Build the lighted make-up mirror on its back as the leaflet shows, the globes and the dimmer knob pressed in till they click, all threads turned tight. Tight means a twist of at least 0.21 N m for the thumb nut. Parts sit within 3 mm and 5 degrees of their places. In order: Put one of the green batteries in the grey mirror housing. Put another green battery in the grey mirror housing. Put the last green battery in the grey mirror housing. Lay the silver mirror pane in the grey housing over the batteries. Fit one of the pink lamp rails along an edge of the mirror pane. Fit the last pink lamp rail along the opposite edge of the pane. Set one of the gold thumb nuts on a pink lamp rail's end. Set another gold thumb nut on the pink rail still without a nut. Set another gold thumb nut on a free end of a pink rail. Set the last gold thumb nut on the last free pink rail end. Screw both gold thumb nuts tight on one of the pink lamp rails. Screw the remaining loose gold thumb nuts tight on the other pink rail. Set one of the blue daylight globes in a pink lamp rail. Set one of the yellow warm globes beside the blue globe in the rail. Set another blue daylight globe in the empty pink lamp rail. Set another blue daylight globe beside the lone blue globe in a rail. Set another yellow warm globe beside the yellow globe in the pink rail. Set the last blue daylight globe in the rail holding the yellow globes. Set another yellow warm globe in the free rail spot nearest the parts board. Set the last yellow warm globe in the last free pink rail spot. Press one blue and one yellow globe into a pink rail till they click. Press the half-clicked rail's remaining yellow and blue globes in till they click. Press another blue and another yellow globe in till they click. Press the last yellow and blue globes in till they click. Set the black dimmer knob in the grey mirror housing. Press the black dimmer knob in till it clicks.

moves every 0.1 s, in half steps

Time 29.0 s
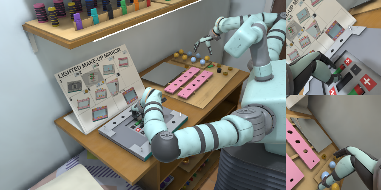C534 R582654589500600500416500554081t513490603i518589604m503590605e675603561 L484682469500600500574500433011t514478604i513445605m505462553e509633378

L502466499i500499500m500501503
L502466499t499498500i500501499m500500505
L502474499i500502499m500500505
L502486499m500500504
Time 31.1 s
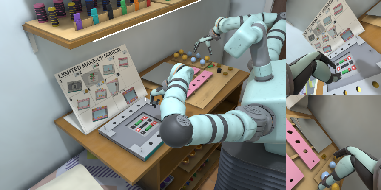C534 R582654589500600500416500554081t513490603i518589604m503590605e675603561 L507654457500600500592500462010t513476604i513445605m506463562e515613373

B500499500
B499493497
B498482492
B496469487
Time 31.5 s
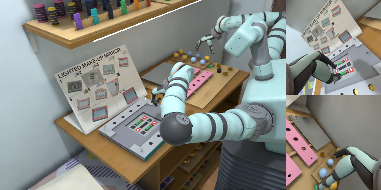C534 R587653593501600500416500555081t513490603i518589604m503590605e678603564 L509654462501600501592500460010t513476604i513445605m506463562e516613378

B494458482
B493449478
B492443476
B491440474
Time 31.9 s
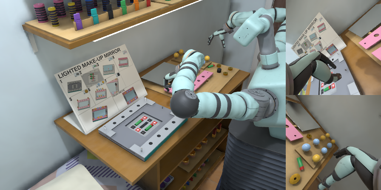C534 R613654617500600500421500561081t513490603i518589604m503590605e699603578 L526654491501600500589500454010t513476604i513445605m506463562e526613404

B491440474
B492442475
B493447478
B494456481
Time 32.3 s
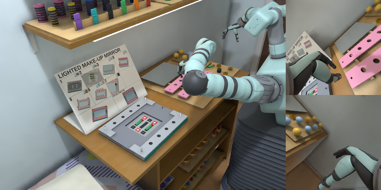C534 R641654639500600499425500566081t513490603i518589604m503590605e725603594 L546654520500600500585500447010t513476604i513445605m506463562e539613433

B495466485
B497478490
B499491496
hold
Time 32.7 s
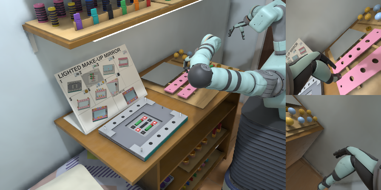C534 R651654645500600500427500568081t513490603i518589604m503590605e736603600 L552654529500600500584500445010t513476604i513445605m506463562e545613444

hold
hold
hold
hold
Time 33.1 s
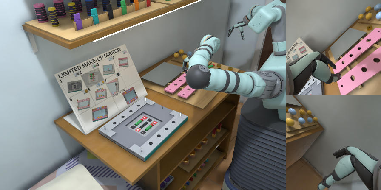C534 R650654644500600500427500568081t513490603i518589604m503590605e736603600 L552654528500600500584500445010t513476604i513445605m506463562e544613445

hold
hold
E501500
E516495
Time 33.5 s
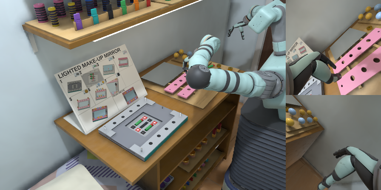C534 R650654644500600500427500568081t513490603i518589604m503590605e736603600 L552654528500600500584500445010t513476604i513445605m506463562e544613445

E545487
E577477
E599471
E602469
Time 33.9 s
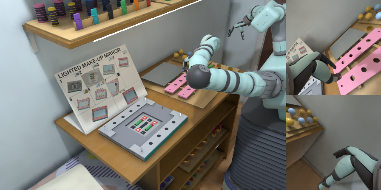C534 R650654644500600500427500568081t513490603i518589604m503590605e735603600 L552654528500600500584500445010t513476604i513445605m506463562e544613445

E586474
E554484
hold
hold
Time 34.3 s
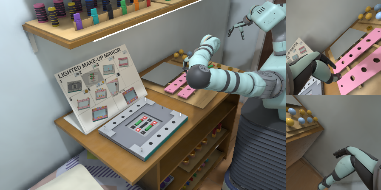C534 R650654644500600500427500568081t513490603i518589604m503590605e735603600 L552654528500600500584500445010t513476604i513445605m506463562e544613445

hold
hold
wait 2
L514500517500516500500t500504500i500497500
L530504540500534500500t500509500i500491500
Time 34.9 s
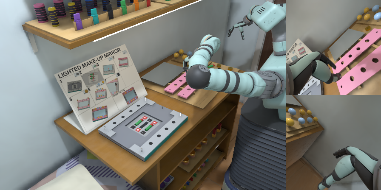C534 R650654644500600500427500568081t513490603i518589604m503590605e736603600 L553654530500600500581500441010t513477604i513445605m506463562e544613446

L543508564500552500500t500515500i500486500
L553510580502568500500t500518500i500482500
L557512588502574500500
L559512587502574500500
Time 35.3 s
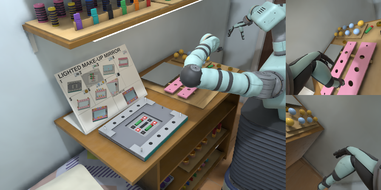C534 R650654644500600500427500568081t513490603i518589604m503590605e735603600 L564657546500600499545499411036t513494605i513427605m506463562e540620459

L561512587502574500500
L561510589502574500500
L559512589502576500500
L559512589504576499500
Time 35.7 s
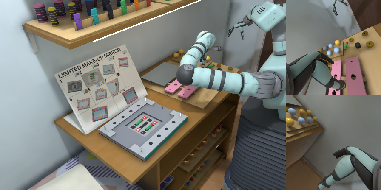C534 R650654644500600500427500568081t513490603i518589604m503590605e736603600 L578660566500600499489499401041t513497604i513424605m506463562e540630480

L559512589504574499500
L559512589502574500500
L561512587502574500500
L558512585502572500500
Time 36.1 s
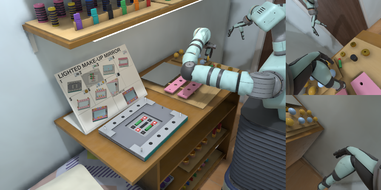C534 R650654644500600500427500568081t513490603i518589604m503590605e736603600 L591663586500600499437499422041t513497604i513424605m506463562e550638504

L552520574502564500500
L542530558502550500500
L524534532502528502500
L508532506502510502500
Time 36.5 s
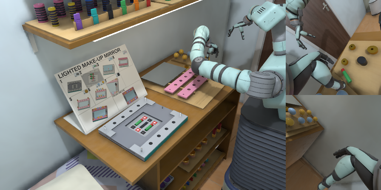C534 R650654645500600500427500568081t513490603i518589604m503590605e736603600 L600670599500600499413500451041t513497604i513424605m506463562e564642521

L501520496
L499506496
hold
L502498498
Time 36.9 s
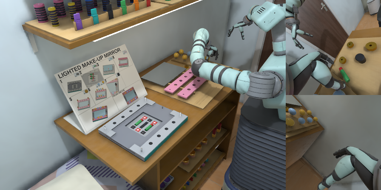C534 R650654644500600500427500568081t513490603i518589604m503590605e736603600 L600673599500600500413500451041t513497604i513424605m506463562e564644521

hold
hold
hold
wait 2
L501494496
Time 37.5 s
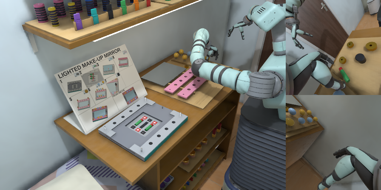C534 R650654644500600500427500568081t513490603i518589604m503590605e736603600 L600673599500600500413500451041t513497604i513424605m506463562e564644521

hold
L499496496
hold
hold
L502516498
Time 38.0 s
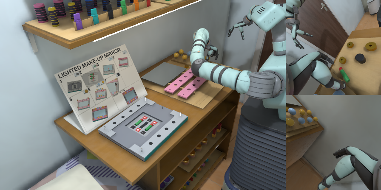C534 R650654644500600500427500568081t513490603i518589604m503590605e736603600 L600673599500600500413500451041t513497604i513424605m506463562e564644521

L502534498502498500500
L502538498
L501532496
L501518496
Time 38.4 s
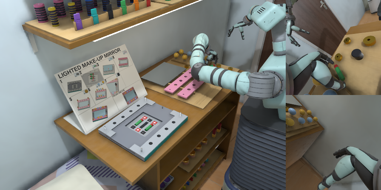C534 R650654644500600500427500568081t513490603i518589604m503590605e736603600 L600680599500600500413500451041t513497604i513424605m506463562e564650520

hold
hold
hold
Lt499494500i500507500
Lt499488500i500512500
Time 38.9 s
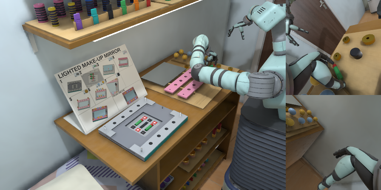C534 R650654644500600500427500568081t513490603i518589604m503590605e736603600 L600682599500600500413500451037t513495604i513427605m506463562e564650520

Lt500488500i500513500
Lt500490500i500505500
Lt500499500
Lt501495500i501507500m500500498
Lt501492499i501512499m500500497
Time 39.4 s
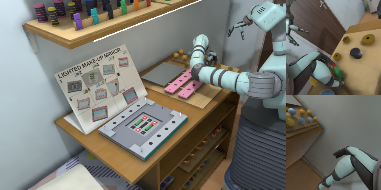C534 R650654644500600500427500568081t513490603i518589604m503590605e736603600 L600682599500600500413500451031t513491605i513432605m506463561e564650520

Lt501491499
L500494498t500488499i501512499m500500497
L500490498m500500497
L502478498
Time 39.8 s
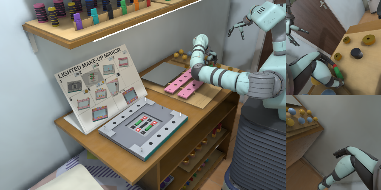C534 R650654644500600500427500568081t513490603i518589604m503590605e736603600 L600681599500600500413500451030t512491605i513433606m506463557e564650520

L501458496m500500497
L501438496
L502428498
L490432482500490500500i501512498m500500498
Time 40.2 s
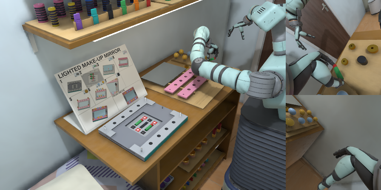C534 R650654644500600500427500568081t513490603i518589604m503590605e736603600 L600668599500600500414500450030t512491605i513433606m506463555e564643521

L467446456500470500500
L445466430500452500500
L432488409500438500500
L426502400500430498500
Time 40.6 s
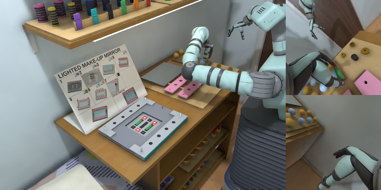C534 R650654644500600500427500568081t513490603i518589604m503590605e736603600 L587662583499600501440500420030t512491605i513433605m506463554e549639503

L425506398500428498500
L425506398498428498500
L424506398498428498500
L424506398498428500500
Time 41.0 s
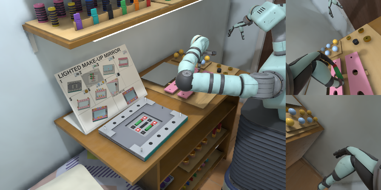C534 R650654644500600500427500568081t513490603i518589604m503590605e736603600 L572664564500600501485501401030t512491605i513433605m506463554e539634475

L423506397498428500500
L423506397498426500500
L424506398498426500500
L422506399498428500500
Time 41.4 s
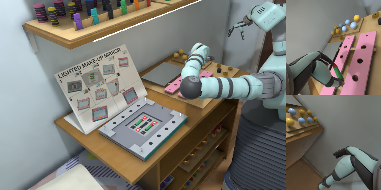C534 R650654644500600500427500568081t513490603i518589604m503590605e736603600 L554666542500600501539501408030t512491605i513433605m506463554e540628450

L422506399498428500500
L424506398498426500500
L424506398498426500500
L422506399498426500500
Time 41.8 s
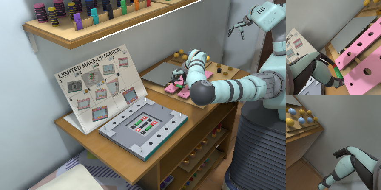C534 R650654644500600500427500568081t513490603i518589604m503590605e736603600 L534668518500600500586500449030t512491605i513433605m506463554e546622432

L422504399498426500500
L424504398498426500500
L423506397498428500500t502488499m500499499
L423506397498428500500
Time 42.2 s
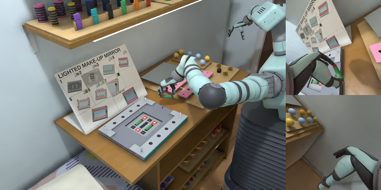C534 R650654644500600500427500568081t513490603i518589604m503590605e735603600 L517669496501600500600499502030t513491605i513433605m506462553e552620423

L424506398498426500500
L422506399498426502500
L421506397498426502500
L429508403498430500500
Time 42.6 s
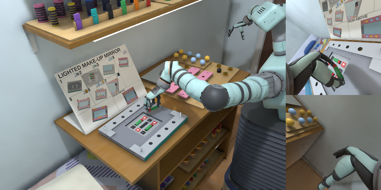C534 R650654644500600500427500568081t513490603i518589604m503590605e735603600 L501670477500600501587499549031t513491605i513433605m506462553e554620420

L437510414498438500500
L453516437498454500500
L476522467496476501500
L493518487
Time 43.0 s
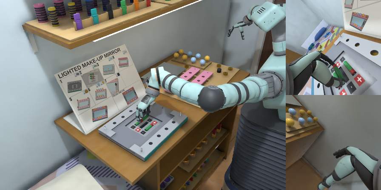C534 R650654644500600500427500568081t513490603i518589604m503590605e735603600 L490675464500600500565500576031t513491605i513434605m506462553e552622422

L501508496
L502502498500500502500
hold
Lt500488499i501511499
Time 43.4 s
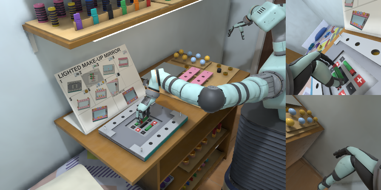C534 R650654644500600500427500568081t513490603i518589604m503590605e736603600 L490676464500600500565500576031t513491605i513434605m506462553e552623422

hold
hold
hold
hold
L504496501
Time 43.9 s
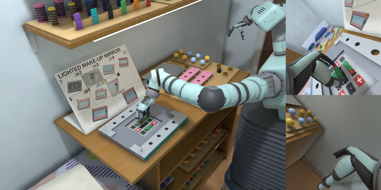C534 R650654644500600500427500568081t513490603i518589604m503590605e735603600 L490676464500600500565501576031t513491605i513433606m506462553e552623422

hold
hold
hold
L502510498500498500500
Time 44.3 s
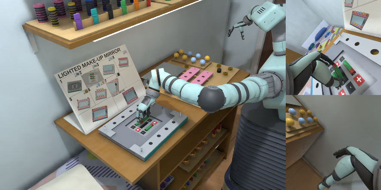C534 R650654644500600500427500568081t513490603i518589604m503590605e735603600 L490676464500600500565501576031t513491605i513433606m506462553e552623422

L501524496
L501524496
L502518498
L502508500502500500500
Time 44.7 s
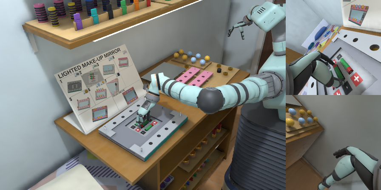C534 R650654644500600500427500568081t513490603i518589604m503590605e735603600 L490682464500600500565500576031t513491605i513433606m506462553e551624423

hold
L502498500
hold
hold
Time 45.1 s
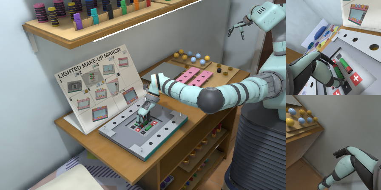C534 R650654644500600500427500568081t513490603i518589604m503590605e735603600 L490682464500600500565500576031t513491605i513433606m506462553e551624423

L502496498
L501494496500502498500
L502496498
L502500500
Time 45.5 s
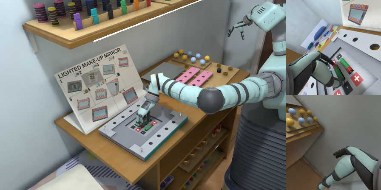C534 R650654644500600500427500568081t513490603i518589604m503590605e735603600 L490682463501600500565499576031t513491605i513433606m506462553e551624422

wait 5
Lt500494500i500506500
Lt500501500i500501500
Li500499500
L502500498t500501500i500498500
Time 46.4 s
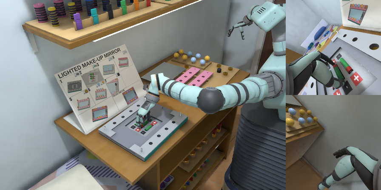C534 R650654644500600500427500568081t513490603i518589604m503590605e735603600 L490682463501600500565500576033t513493605i513433606m506462553e551624423

Lt500501500i500497500
Lt500502500i500496500
Lt500506500i500491500m500501504
Lt500505500i500490500m500502506
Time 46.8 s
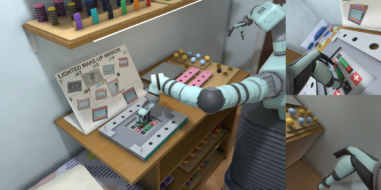C534 R650654644500600500427500568081t513490603i518589604m503590605e735603600 L490682463501600500565500576036t513495605i513430606m506462553e551624423

Lt500502500i500490499m500502506
Lm500500505
L502488498m500500504
L502468500i499500500
